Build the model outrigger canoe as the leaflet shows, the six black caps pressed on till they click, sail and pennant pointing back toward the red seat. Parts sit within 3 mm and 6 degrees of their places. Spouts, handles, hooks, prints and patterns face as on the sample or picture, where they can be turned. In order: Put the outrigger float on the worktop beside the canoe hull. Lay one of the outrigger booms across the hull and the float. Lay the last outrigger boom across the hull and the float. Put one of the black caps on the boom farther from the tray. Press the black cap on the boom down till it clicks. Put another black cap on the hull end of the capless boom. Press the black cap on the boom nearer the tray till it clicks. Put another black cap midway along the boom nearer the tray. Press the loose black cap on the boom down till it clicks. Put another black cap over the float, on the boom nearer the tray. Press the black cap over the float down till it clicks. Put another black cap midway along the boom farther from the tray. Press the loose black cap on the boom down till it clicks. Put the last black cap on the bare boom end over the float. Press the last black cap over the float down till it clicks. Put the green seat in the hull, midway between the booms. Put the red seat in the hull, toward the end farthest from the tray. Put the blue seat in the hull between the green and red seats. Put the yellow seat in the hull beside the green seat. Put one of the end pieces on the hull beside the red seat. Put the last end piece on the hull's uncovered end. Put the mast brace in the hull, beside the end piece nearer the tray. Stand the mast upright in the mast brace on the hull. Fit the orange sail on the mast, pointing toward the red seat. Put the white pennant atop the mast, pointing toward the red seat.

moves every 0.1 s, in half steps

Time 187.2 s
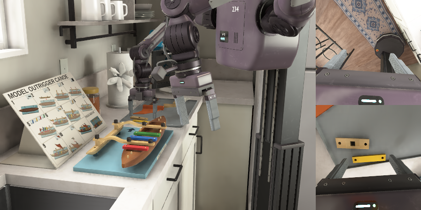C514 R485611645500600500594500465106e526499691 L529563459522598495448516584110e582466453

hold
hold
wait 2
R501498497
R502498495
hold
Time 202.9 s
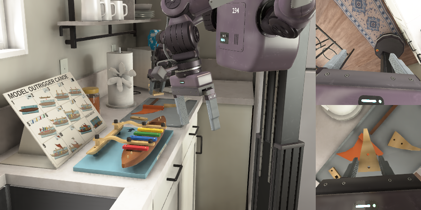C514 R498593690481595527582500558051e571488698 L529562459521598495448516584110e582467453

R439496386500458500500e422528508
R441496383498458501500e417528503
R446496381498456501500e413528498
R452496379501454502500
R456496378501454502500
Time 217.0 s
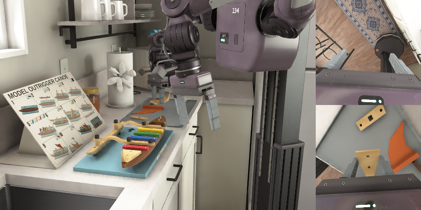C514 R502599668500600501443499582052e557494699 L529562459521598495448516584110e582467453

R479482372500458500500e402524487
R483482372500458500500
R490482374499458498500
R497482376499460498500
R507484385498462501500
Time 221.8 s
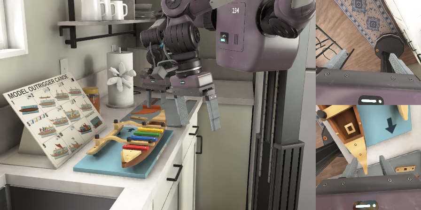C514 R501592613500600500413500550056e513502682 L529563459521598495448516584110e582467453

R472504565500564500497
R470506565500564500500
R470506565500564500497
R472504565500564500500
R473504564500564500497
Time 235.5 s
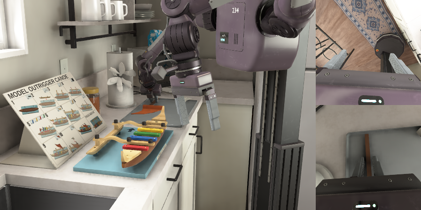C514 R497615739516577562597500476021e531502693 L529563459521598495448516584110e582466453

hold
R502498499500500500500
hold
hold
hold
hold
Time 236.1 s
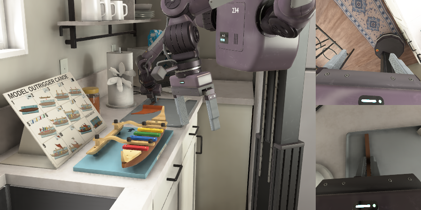C514 R497615739516577562597500476009e532502693 L529563459522598495448516584110e582466453

hold
R503478497
R502458493
R500446475494500502500
R497444448489500504500
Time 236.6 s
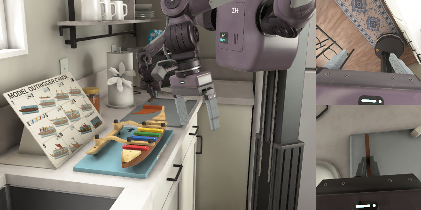C514 R497606735515579560597501476009e539500696 L529562459522598495448516584110e582466453

R492458414482500504500
R487476388478500503500
R485482376476500504500
R485484372475500507500
R487484371473500507500
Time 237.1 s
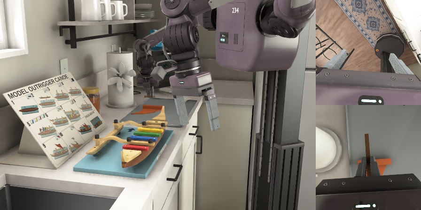C514 R492600704509590542597501476009e545499698 L529563459522597495448516584110e582466453

R488484373472502505500
R488484373472502505500
R487482371472500505500
R485482370473500507500
R485482370473500507500
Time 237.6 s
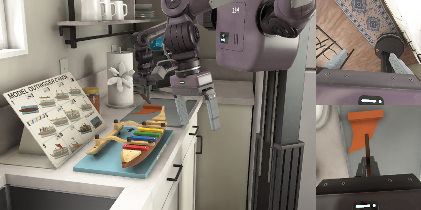C514 R488595669504598518597501476009e541499697 L529563459521598495448516584110e582466453

R485482372472500505500
R486480374474500505500
R488480379475500507500
R489482389477500506500
R493488420482500504500
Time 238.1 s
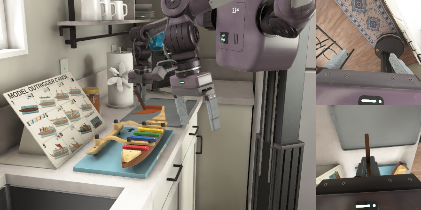C514 R484590637499600495597500476009e532499693 L529563459521598495448516584110e582466453

R497492448488500502500
R500494475
hold
hold
hold
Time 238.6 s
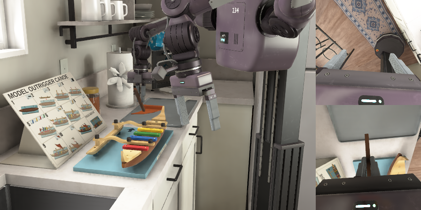C514 R483589632498600492597500476009e529499692 L529562459521598495448516584110e582466453

hold
hold
hold
R503500501
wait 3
B498498500
B492492500
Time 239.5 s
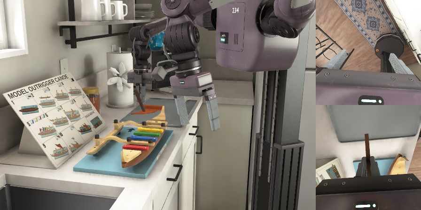C514 R483590632498600492597500476009e530499693 L529563459522598495448516584110e582466453

B484483500
B476474500
B469467500
B463461499
R502500506498500501500 B459457499
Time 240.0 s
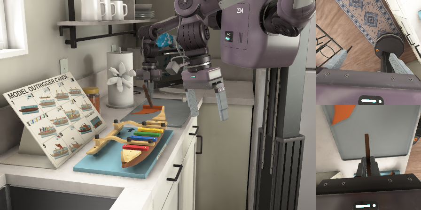C514 R492589652498600492597500476009e539499712 L537562478521598495448516584110e591466472

B457455500
B457454500
B458455499
B460458499
B464463500
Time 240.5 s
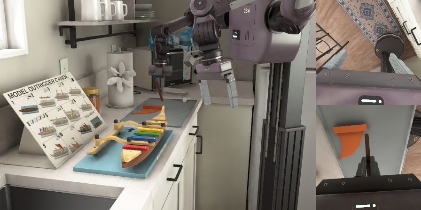C514 R506590687498600491597500475009e552499743 L551562513521598495448516584110e603466504

B470468500
B477475500
B484484500
B492493500
hold
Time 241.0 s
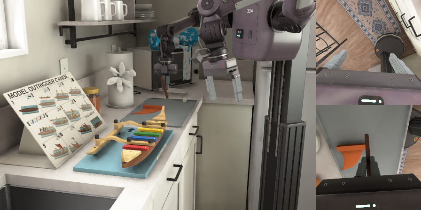C514 R512590699498600491597500475009e558499758 L557562526521598495448516584110e610467519

hold
hold
hold
hold
hold
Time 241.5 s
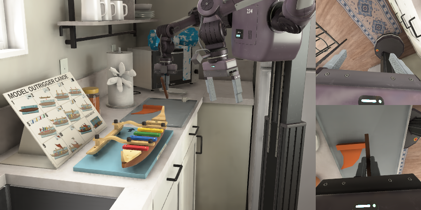C514 R512590698498600491597500475009e558499758 L557562525521598495448516584110e610466519

hold
hold
hold
R502480495
R502460489498500501500
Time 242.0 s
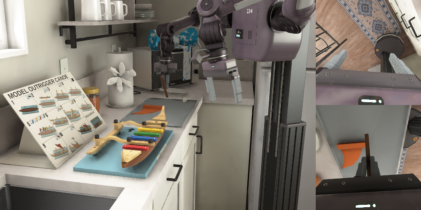C514 R512588698498600491597500475009e559499759 L557563525522598495448516584110e610466519

R499452462492500503500
R497452429484500503500
R490462400480500505500
R488474381477500506500
R489480372475500507500
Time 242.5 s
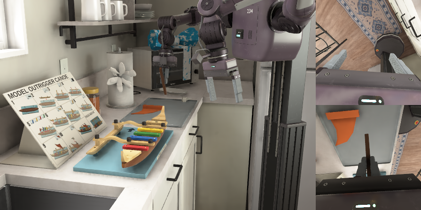C514 R509577673494597475597500475009e551498755 L557563525521598495448516584110e610466519

R490478374473500507500
R491478376473498507500e447498463
R491478376473500507500
R489476377473500507500
R489478377473500507500
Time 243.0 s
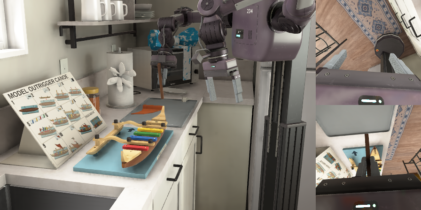C514 R506571638488587452597500476009e537499744 L557563525521598495448516584110e610466519

R489478377475500507500
R489478377475500507500e450512437
R488476379473500507500e456510435
R489478383475500507500
R491484395477500506500
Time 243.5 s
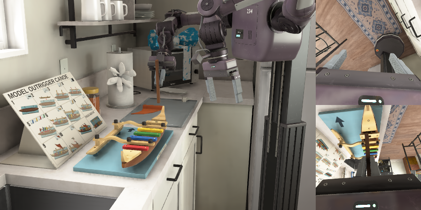C514 R503566605485573433597499477009e525502727 L557563525521598495448516584110e610467519

R491494408479500505500
R492518433485500505500
R495540455489500504500
R497548478
R498544494e499522484
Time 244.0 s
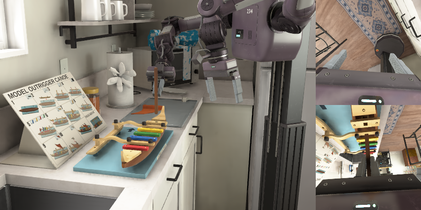C514 R501573590483565426597499477009e521511716 L557563525521598495448516584110e610467519

R501532502499502503500e499510492
R501522504
hold
hold
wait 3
R501498504
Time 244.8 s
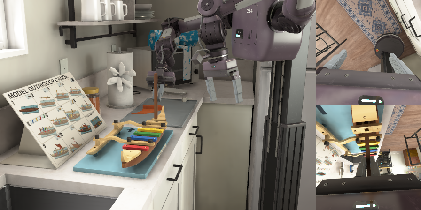C514 R501577590482564426597500476009e521513715 L557563525521598495448516584110e610466519

hold
R501498504
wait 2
R504506505
R505514507499498498500
R504516505
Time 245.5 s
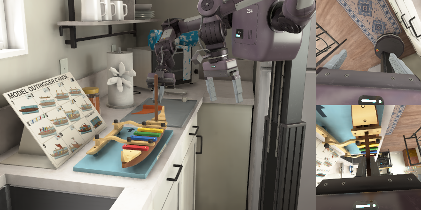C514 R501579591483564425597499477009e521513716 L557563525521598495448516584110e610466519

R501516504
R503516501
R503518501
R503522501
R501528502
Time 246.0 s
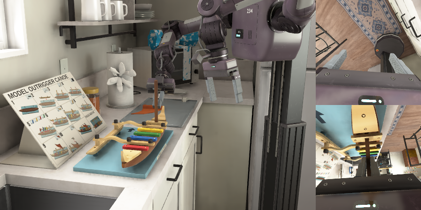C514 R501585591483564425597499477009e522516715 L557563525521598495448516584110e610466519

R501526504
R503518503
hold
hold
R501508504
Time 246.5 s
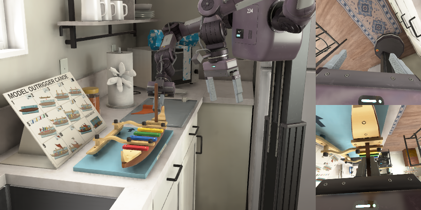C514 R501588591483563425597499477009e522518714 L557563525521598495448516584110e610466519

hold
hold
R501510504
R501512504
hold
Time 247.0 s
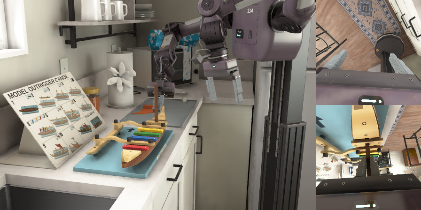C514 R501588591483563425597499477009e522518714 L557563525521598495448516584110e610466519

hold
R501512502
hold
R501512504502500499510
hold
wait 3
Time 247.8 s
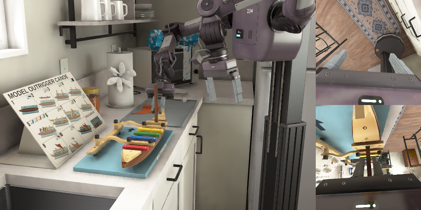C514 R501590591483564425597499477019e522519714 L557563525522598495448516584110e610466519

hold
R505496502
hold
hold
hold
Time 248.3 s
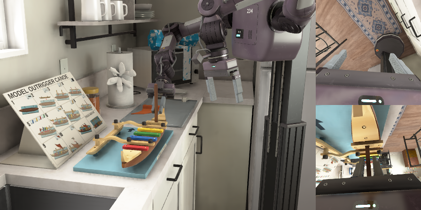C514 R501590591483564425597499477019e522519714 L557563525521598495448516584110e610466519

hold
hold
R506484517
R509470533500502500511
R506454542503504501500e506470536
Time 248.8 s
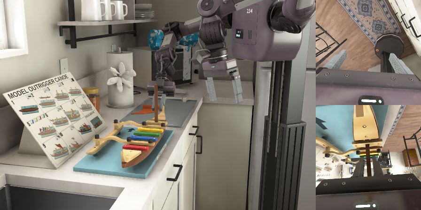C514 R502588593483564425597499477019e523517718 L557563524521598495448516584110e610466519

R504450549506508498500e507464538
R499468570513520495500e512468540
R494494593523534492500e513470538
R489512608530544488500
R489526614530548483500
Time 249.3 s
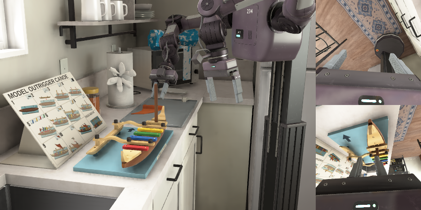C514 R501582615471576443589499454030e527508729 L557563525521598495448516584110e610467519

R492530617529548479500
R493530619528550477500
R493530619528550476500e502486506
R494530616524550472500e501484504
R498530617521550469500e506490511
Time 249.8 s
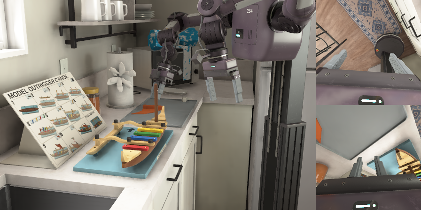C514 R499590647471593478558499418030e529505734 L557563525521598495448516584110e610466519

R500528616519550468500
R500526614516550467500
R503526611513548466500
R503526607509546465500
R503522599504544469500
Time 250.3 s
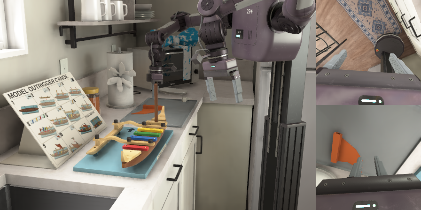C514 R498597678498600499515499401030e534505740 L557563525521598495448516584110e610467519

R503520588503540471500
R504518577502536474500
R501516563499530479500
R502516554498526482500
R502520542497520486500
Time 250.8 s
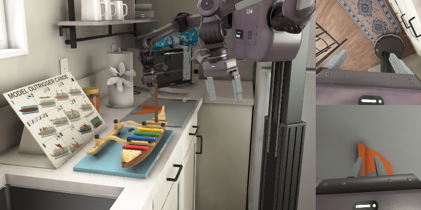C514 R498603698521598496481500402030e537506743 L557563525521598495448516584110e610467519

R502522529499514490500
R503522516
R503518503500502500500
hold
R502500499500500500500
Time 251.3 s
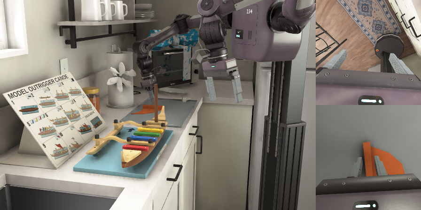C514 R499608703525597493475500403030e537508743 L557563525521598495448516584110e610467519

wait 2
R503498501
hold
R504498499
hold
R504498499
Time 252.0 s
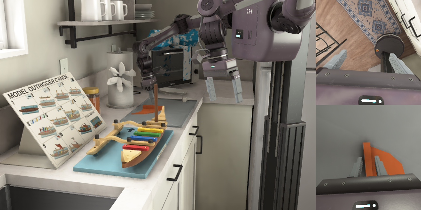C514 R499608702525597493475500403030e537508743 L557563525521598495448516584110e610467519

hold
hold
R509516501e494500494
R513532502
R513532500
R510524499
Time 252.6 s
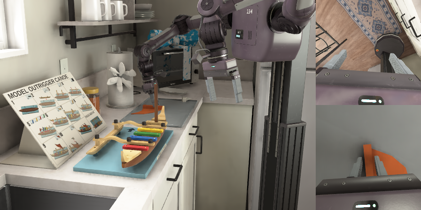C514 R500613703525596493475500403030e537509742 L557563525521598495448516584110e610467519

R506512498501502502500
hold
hold
R502498499500500500495
hold
hold
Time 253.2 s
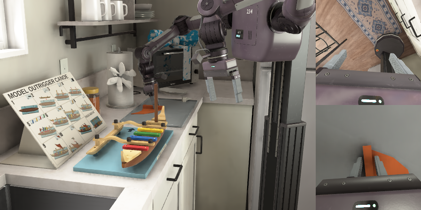C514 R501615702525597493474500403030e537509742 L557563525521598495448516584110e610467519

hold
R503498501500500500495
hold
R502498499500500500495
hold
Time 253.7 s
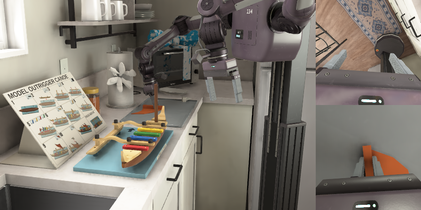C514 R501615702525597493474500403019e537509742 L557563525521598495448516584110e610467519

hold
R502498499500500500495
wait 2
R503480501
R501458502501500504500
R494434502505500515500
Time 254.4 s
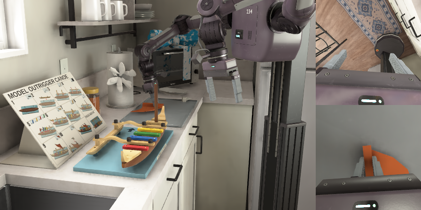C514 R500611702524597494474500403019e538508743 L557563525522598495448516584110e610467519

R486412503508498529500
R479396505510498541500
R475388507513500549500
R472382505514500552500
R470382506514500552500
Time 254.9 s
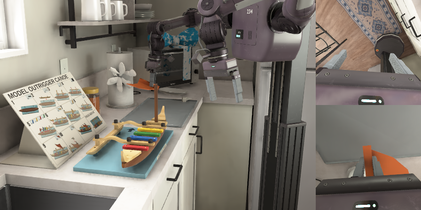C514 R494582704484599504475500403019e552500755 L557562525521598495448516584110e610467519

R472394505512500547500
R476406504510498541500
R484432503509498531500
R492456503507500519500
R496478501
